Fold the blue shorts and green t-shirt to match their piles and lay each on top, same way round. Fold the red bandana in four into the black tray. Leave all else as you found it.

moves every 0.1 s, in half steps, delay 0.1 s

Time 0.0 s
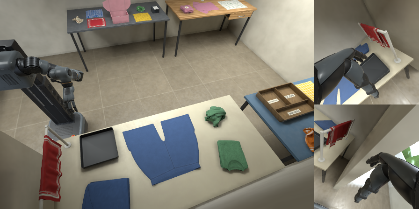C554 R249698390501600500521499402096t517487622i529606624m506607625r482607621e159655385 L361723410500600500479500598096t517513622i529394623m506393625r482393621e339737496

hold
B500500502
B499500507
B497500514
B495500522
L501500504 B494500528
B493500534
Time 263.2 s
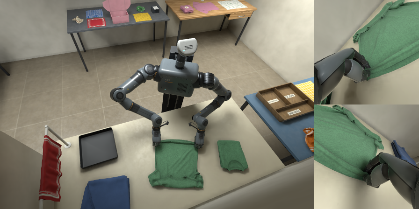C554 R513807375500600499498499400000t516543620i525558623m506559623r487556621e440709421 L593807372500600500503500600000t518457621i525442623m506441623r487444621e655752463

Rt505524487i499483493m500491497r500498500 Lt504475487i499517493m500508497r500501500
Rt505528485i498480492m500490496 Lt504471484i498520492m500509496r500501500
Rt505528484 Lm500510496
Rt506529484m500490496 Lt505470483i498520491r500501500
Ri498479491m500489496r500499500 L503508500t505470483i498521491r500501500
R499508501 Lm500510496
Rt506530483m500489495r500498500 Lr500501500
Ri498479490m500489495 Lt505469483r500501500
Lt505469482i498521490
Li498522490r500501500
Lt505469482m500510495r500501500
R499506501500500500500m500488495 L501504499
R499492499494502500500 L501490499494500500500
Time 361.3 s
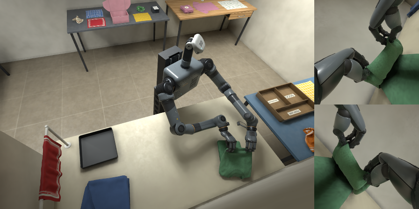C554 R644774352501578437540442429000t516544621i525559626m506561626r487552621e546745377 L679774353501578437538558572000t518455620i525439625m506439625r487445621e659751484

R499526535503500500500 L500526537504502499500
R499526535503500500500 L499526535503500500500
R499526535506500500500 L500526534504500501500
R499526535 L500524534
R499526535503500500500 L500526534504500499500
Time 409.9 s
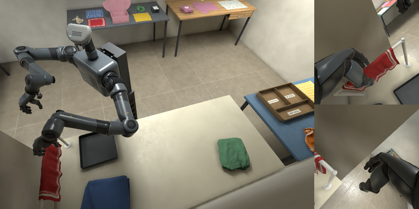C554 R319706380500600500415500448044t517517623i526577625m506577624r485577621e283669464 L371706322499600500595501532044t517483624i526423625m506423625r485423621e472695353

B519501556
R500498503 B516501547
R500498506 L499498504 B513501539
B510501529
B506501517
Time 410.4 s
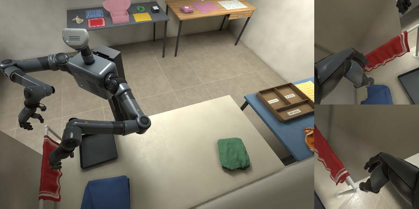C554 R331706358500600500425500434044t517517623i526577625m506577624r485577621e281669435 L392706310499600500588501547044t517483624i526423625m506423625r485423621e486695358

R496500504 L497500503 B502500506
hold
hold
hold
hold
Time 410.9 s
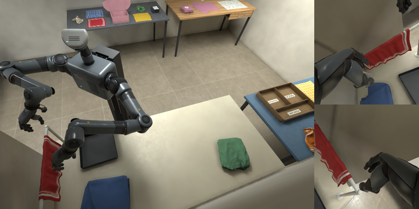C554 R331706358500600500426500433044t517517623i526577625m506577624r485577621e280669434 L393706310500600500588501548044t517483624i526423625m506423625r485423621e487695358

L500500497
hold
hold
L497500500
R503502497500502500500 L489502489
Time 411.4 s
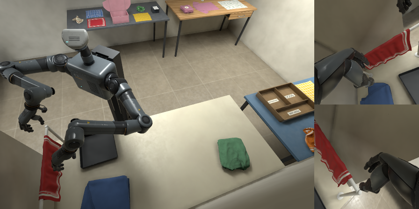C554 R332706358500600500426500433044t517517623i526577625m506577624r485577621e280669434 L393706309500600500588500548044t517483624i526423625m506423625r485423621e487695358

R506506491500504500500 L477506475500502500500
R506510486500506500500 L463510461500504500500
R507512482500510500500e510494479 L453512451500506500500
R507512482500510500500e514486477 L450512448
R508512483500508500500e514484480 L450512448497504500500
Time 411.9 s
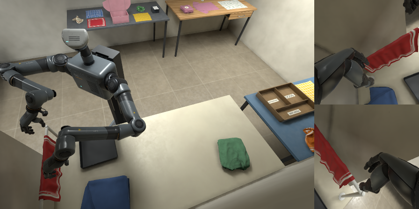C554 R334709354500600500421500438044t517517623i526577625m506577624r485577621e283668428 L383708298500600501589500546044t517483624i526423625m506423625r485423621e474696351

R510512484500510500500e513490479 L452512449497506500500
R510512484500510500500e513492479 L452510449
R508512483500508500500e513490482 L450512448499504501500
R508512483500508500500e517486480 L452514447500506500500
R507510484497510500500e515488482 L452512447499504499500
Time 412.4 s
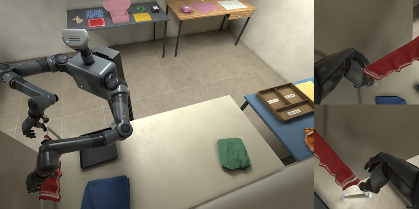C554 R336712349500600501416500445044t517517623i526577625m506577624r485577621e287665423 L369712284500600501591499541044t517483624i526423625m506423625r485423621e456695345

R507512484497510500500e515492482 L452510449497504500500
R506510489500506500500e515488484 L463508461
R504506493500504500500e508490491 L476506473499502501500
Re503494497 L489500486
hold
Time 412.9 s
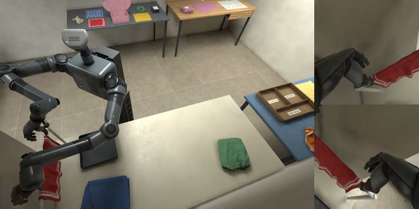C554 R337714346500600500413500450044t517517623i526577625m506577624r485577621e290662419 L360714274500600501592499538044t517483624i526423625m506423625r485423621e442690344

hold
hold
R500506500500502500500 L500508500
R500516497 L501516499
R500524497500502500500 L503524500
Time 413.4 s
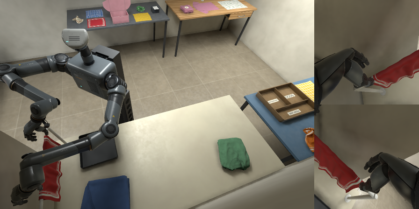C554 R337716346500600500413500451044t517517623i526577625m506577624r485577621e290663419 L360716274500600500592500539044t517483624i526423625m506423625r485423621e442691344

R501528499500504500500 L503530500500502500500
R500530500 L504534501
R500530500500504500500 L503532503499502501500
R500530500 L503532503
R500530500500504500500 L501530501
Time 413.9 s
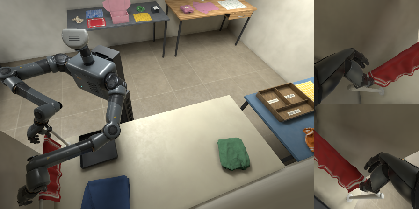C554 R338724346500600500411500454044t517517623i526577625m506577624r485577621e291667417 L361725274500600500593501537044t517483624i526423625m506423625r485423621e444696345

R500524497 L501524501
R500516497 L501518501
hold
R500502503
hold
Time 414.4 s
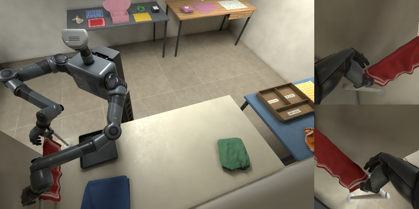C554 R337728345500600500411500455044t517517623i526577625m506577624r485577621e291669416 L362729275500600500593500537044t517483624i526423625m506423625r485423621e444698345

hold
hold
hold
R499504499t500505500i500495500m500496500r500495500e500496500 Lt500494500i499506500m500506500r500505500
R497508500e500498500
Rm500496500r500495500e500500500 Li499506500m500506500r500505500
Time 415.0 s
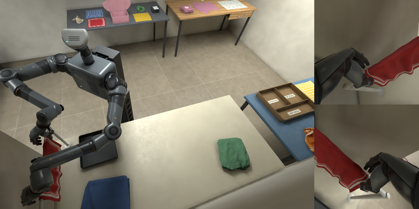C554 R337729345500600500411500455038t517520623i526573625m506575624r485574621e291669417 L362728275500600500593501537036t517480624i526427625m506427625r485426621e444698345

Rt500504500i500495500m500496500r500495500 Lt500495500i499507500m500506500r500505500
R500500500t500503500i500495500m500496500r500495500 L500500500t500495500i499506500m500506500r500505500
Rt500503500m500496500r500495500 Lt500495500i499507500m500506500r500505500
Rt500504500i500495500m500496500r500495500 Lt500495500i499507500m500506500r500505500
Ri500495500m500496500r500495500 Lt500495500i499507500m500506500r500505500
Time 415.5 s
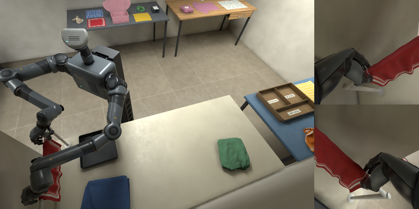C554 R337729345500600500411500455027t517524623i525567625m506569624r486567621e291669417 L362729275500600500593500537020t517473624i525437625m506435625r486433621e444698345

Rt500504500i500495500m500496500r500495500 Lt500495499i499507499m500506499r500505500
Rt500504500i500495500m500496500r500495500 Lt500494499i499507499m500506499r500505500
Rt500504500i500495500m500496500r500495500 Lt500493499i499508499m500506499r500505500
Rt500504500i500495500m500496500r500495500 Lt500498499i500503499r500505500
Rt500505500i499494500m500496501r500495500 Lt500497499i500504499m500502499r501506500
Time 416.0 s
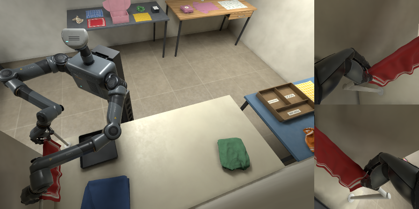C554 R337729345500600500411500455018t517527624i525561625m506563624r486559621e291669417 L361728275499600500593501537015t517472624i525441626m506440626r486440621e444698345

Rt500506500i499493500m500496501r500494500 Lt501491498i499507498m500503498r501510499
Rt500502499i499492499m500495500r500494500 Lt501487497i499509497m500504498r501509499
Rt500502499i500497498m500494499r501494500 Lt501484496i499510496m500505498r500505498
Ri500497498m500494499r501494499 Li499510497r501506497
Rm500495500r501494499 Lt502484496i499509497
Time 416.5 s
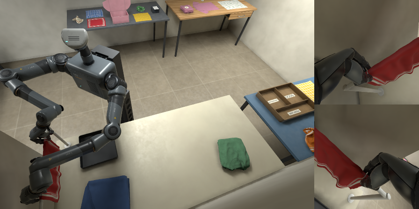C554 R337729345500600500410500455016t517525624i525559625m506557625r487553622e291669417 L361728275499600499593501537014t516473624i524443625m506442624r486442622e444697345

Rm500494499r500498499 L504504501500500500500r500504498
Rm500493499
Rt500508498i500496499m500497498r500497498 L506504500
Rt501513497i500494498m500496497 Lr500503499
Rt501516497i499492498m500495497
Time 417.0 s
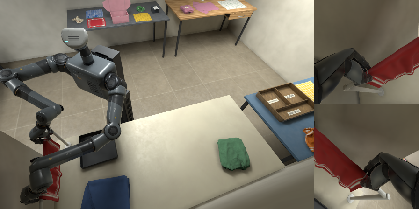C554 R336729345500600500411500455015t517526624i525558625m506556626r487553622e291669417 L361728275499600499593501536014t516473624i524443625m506442624r487443621e444697345

Rt501516497
hold
hold
Ri499491497m500493497
hold
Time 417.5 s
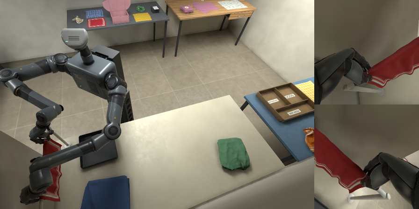C554 R337729345500600500411500455014t517527624i525559626m506557626r487553622e291669417 L361728275499600499593501536014t516472624i524442625m506442624r487443622e444697345

Rt501516496
hold
hold
hold
hold
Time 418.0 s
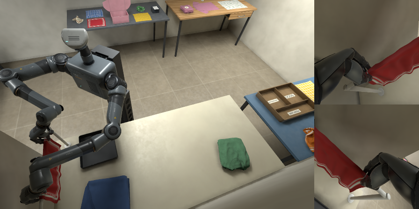C554 R337729345500600500411500455014t517527624i525558626m506557626r487553622e291669417 L361728275499600499593501537013t515472624i524442625m506442624r487443621e444697345

hold
hold
hold
hold
Lt502486497m500503499
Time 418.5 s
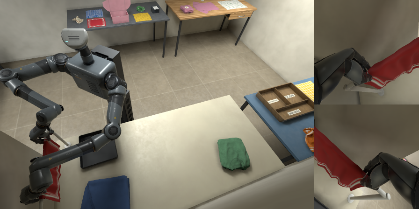C554 R337729345500600500411500455014t517527624i525558626m506557626r487553622e291669417 L361728274499600499593501537013t516472624i524443625m506442624r487443621e444697345

Lt502489498i499507498m500502500r500502499
hold
hold
hold
hold
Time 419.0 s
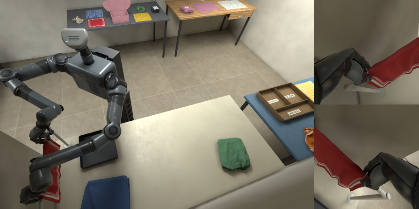C554 R337729345500600500411500455014t517527624i525559626m506557626r487553622e291669417 L361727274499600499593501537013t516472624i524442626m506442625r487444621e444697345

hold
Lm500503499
Lt502488497i499508497
Lt502487497i499509497
Lt502489498i499508498
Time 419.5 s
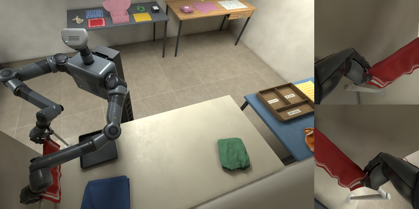C554 R337729345500600500411500455014t517527624i525558626m506557626r487553622e291669417 L361727274499600499593501537013t516472624i524442625m506442625r487444621e444697345

Lr500501500
hold
Lt502488497
hold
R507500501 L504510501501500499500r500502499
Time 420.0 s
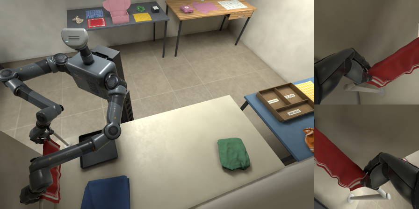C554 R337729345500600500411500455014t517527624i525559626m506557626r487553622e291669417 L361727274499600499593501537013t516471624i524442626m506442625r487443621e444697345

hold
L506510500
hold
Lr500501500
R507500501
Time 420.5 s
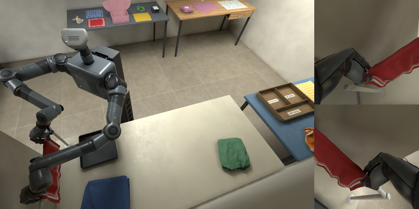C554 R337729345500600500411500455014t517527624i525559626m506557626r487553622e291669417 L361727274499600499593501536013t516471624i524442626m506442625r487444621e444697345

L506508503
R507498501
L506506500
R507496501
Li499509497r500502499
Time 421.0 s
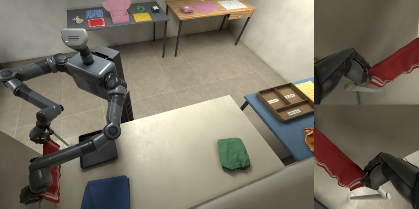C554 R337729345500600500411500455014t517527624i525559626m506557626r487553622e291669417 L361727274500600499593501536012t516471624i524442626m506442625r487443621e444697345

R507494501 L506504503
hold
L506504500t502488497m500503499
R507492501 L507502501
L506502503t502487497i499509497m500503499
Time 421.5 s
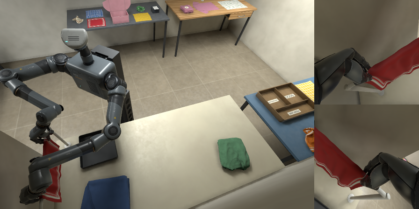C554 R337729345500600500411500455014t517527624i525559626m506557626r487554622e291669417 L361727274500600499593501537011t516470624i524443626m506443625r487444621e444697345

R507490501 Lt502486497i499510497
R507490501500500500500 L504502501t502485496i499510496m500504498
R507490501 L504500501
Li499510496
L504504501t502489498i499507498
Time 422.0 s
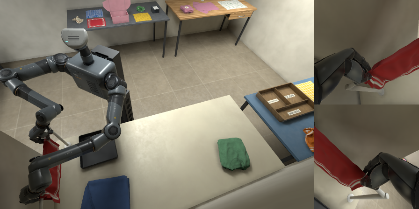C554 R337728346500600500410500455014t517528624i525559626m506557626r487553622e291668417 L361726275500600499593501537003t516465623i524447624m506445624r487445620e444697345

R506498500 Lt502491498
L504506499i499506498
R506502500t500508498i499493498m500494498 L503506500t502491497i499507497m500503499
L503506500
R504506499 L503504500
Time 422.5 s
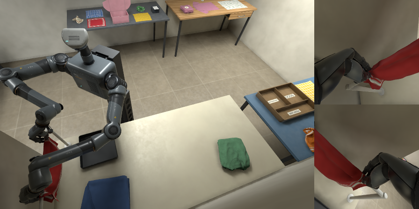C554 R337726346500600500410500456005t517535623i524557625m506555625r487551621e291668417 L361726275500600499593501537001t516463623i524447625m506445624r487445620e444697345

R506504500
L504502499
R504504501
R504502501 L503500500
hold
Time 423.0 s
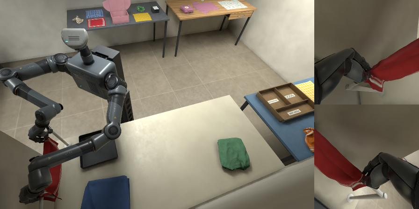C554 R337726346500600500410500456004t517535623i524556625m506555625r487550621e291668417 L361725275500600499593501537001t516463623i524447624m506445624r487445620e444696345

R506500500 L501500499
L501498499
Rt500505499m500496498 L503498500
R504500501t500505499i500495498m500496498 L503498500
Rt500506498i500494498m500495498 L503498500
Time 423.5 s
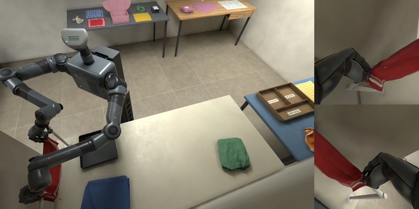C554 R337725345500600500410500455002t517536623i524555625m506554625r487550621e291668417 L362725275500600500593500537001t516463623i524448624m506445624r487445620e444696345

R504500501t501507498i499494498
R503500500 L500498500
R503500500 L500496500
R503500500
Rt501505499
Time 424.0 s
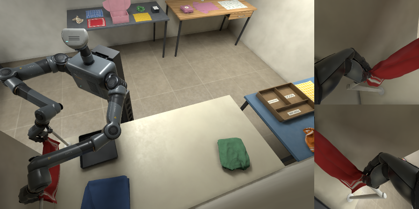C554 R337725345500600500411500455000t517537622i524553624m506552624r487550620e291667417 L362724275500600500593500537000t516463623i524448624m506445624r487445620e444696345

R500498500t500503499i500497499m500497499 L500498500
L500496500
R500498500t501505499i500496499m500497499
Rt501506499 L499498501
R500496500t501508498i500495498m500497499 L499498501
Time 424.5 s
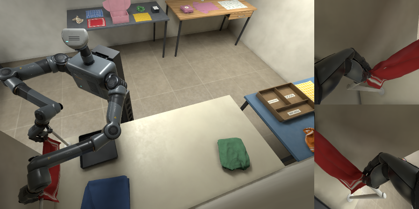C554 R338725345500600500411500455000t517536623i524553624m506551624r487550620e291667417 L362724275500600500593500537000t516463623i524448624m506445624r487445620e444696345

R500494500i500494498m500496499 L500496500
R500494500 L500494500
R500494500 L500494500
Rt501509498m500496498 L501494501
R500498503
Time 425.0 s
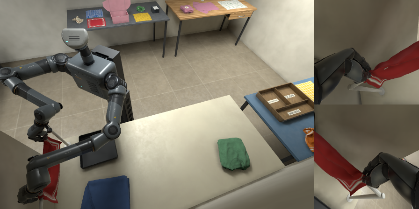C554 R337723345500600500411500455000t517536623i524553625m506551625r487550620e291667417 L362722275500600500593500537000t516463623i524448624m506445624r487445620e444695345

R501498501t501509497
Rt501509497i499493498m500495498
L501500499
hold
Rt501510497
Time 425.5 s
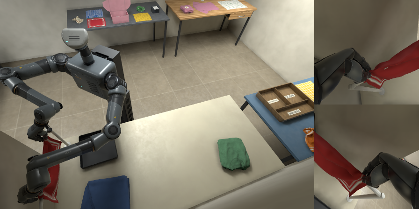C554 R338723345500600500411500455000t517536623i524552625m506550625r487550620e291667417 L362722274500600500593500537000t516463623i524448624m506445624r487445620e444695345

hold
hold
hold
hold
hold
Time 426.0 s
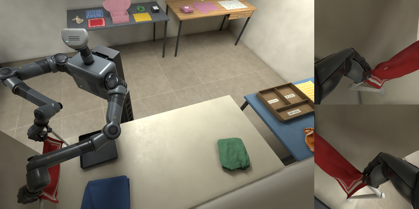C554 R338723345500600500411500455000t517536623i524552625m506550625r487550620e291667417 L362722275500600500593500537000t516463623i524448624m506445624r487445620e444695345

hold
hold
hold
R500496500 L500494500
R499490501t502516495i499490496m500494497r500499500 L500490500t502486495i499510496m500504498r500501500
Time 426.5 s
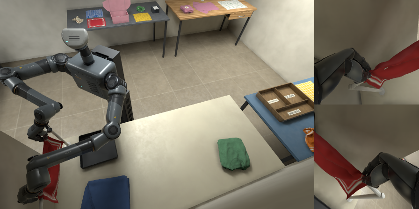C554 R338723345500600500411500455000t517536623i524552625m506550625r487550620e291667417 L362722274500600500593500537000t516463623i524448624m506445624r487445620e444695345

R500484503t502520493i499488495m500493497r500498499 L501486499t503482493i499512495m500505498
R500482503t502521492m500492496 L501482499t503481493r500502499
R500480503i499487495e500480506 L501478499m500505498
R499478504e501472507 L501476499
R499476504e500472508 L503476497i499513495
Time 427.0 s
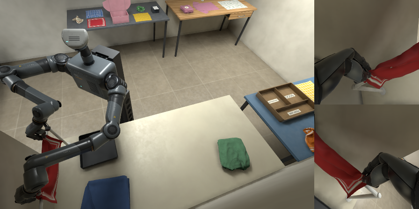C554 R337718346500600500411500455000t517537623i524551625m506550625r487548620e291662418 L362717274500600500593500537000t516463623i524447625m506445624r487447620e443693344

R499476504e501474507 L501476496m500506498
R499478504t502521492e503478506 L500478497
R500480503 L500482497i499513495
R499488501 L500488500t503480493i499514495
hold
